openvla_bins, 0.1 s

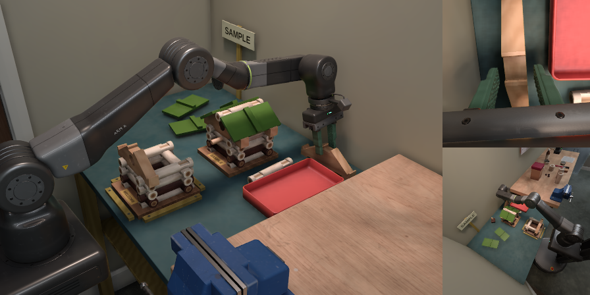R 292 -2 1304, 17 90 40, -79 36 -49, 42. Base. Camera 743, -1 -85 -52

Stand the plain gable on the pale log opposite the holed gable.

128 133 131 128 128 128 98 128 128 128
